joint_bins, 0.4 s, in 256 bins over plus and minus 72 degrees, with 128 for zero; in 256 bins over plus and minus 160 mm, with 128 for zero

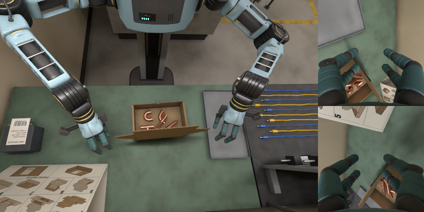R joints 114 51 -118 98 -91 48 26, 607 -210 196, 50 21 -84, -78 -32 -55, 46, tips 19 -31 131, 19 32 131, -19 31 131, -19 -31 131. L joints 65 56 -57 105 -116 75 27, 585 236 195, 52 -15 -84, 81 -23 54, 47, tips 18 32 131, 19 -32 131, -19 -31 131, -19 32 131. Torso joints 719. Base. Camera 667 -48 795, -31 7 -95, 4 100 6

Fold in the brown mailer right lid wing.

119 110 137 101 144 129 105 155 128 119 128 128 136 128 128 137 128 128 119 128 136 110 126 104 130 128 110 153 128 136 128 128 120 128 128 119 128 128 136 128 128 128 128 128
